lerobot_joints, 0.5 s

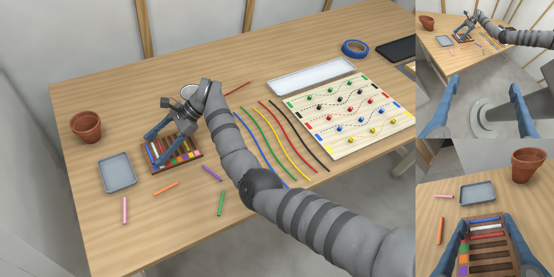R joints 56 12 48 44 154 121 -135, 706 -395 34, 41 62 -67, 83 -55 0, 92. L joints 35 46 -18 122 -104 100 -51, 419 120 258, -3 -84 -54, -97 -11 22, 124. Camera 301 -14 795, 30 -53 -80, -85 -52 3
{"right_j1.pos": 55.7, "right_j2.pos": 12.1, "right_j3.pos": 48.4, "right_j4.pos": 44.0, "right_j5.pos": 153.6, "right_j6.pos": 120.7, "right_j7.pos": -134.6, "right_grip.pos": 74, "left_j1.pos": 34.9, "left_j2.pos": 46.4, "left_j3.pos": -17.7, "left_j4.pos": 121.8, "left_j5.pos": -103.8, "left_j6.pos": 99.6, "left_j7.pos": -51.0, "left_grip.pos": 100}

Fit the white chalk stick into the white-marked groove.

{"right_j1.pos": 54.4, "right_j2.pos": 11.0, "right_j3.pos": 43.9, "right_j4.pos": 61.2, "right_j5.pos": 142.4, "right_j6.pos": 144.9, "right_j7.pos": -142.5, "right_grip.pos": 98, "left_j1.pos": 34.9, "left_j2.pos": 46.3, "left_j3.pos": -17.7, "left_j4.pos": 121.9, "left_j5.pos": -103.8, "left_j6.pos": 99.6, "left_j7.pos": -51.0, "left_grip.pos": 100}
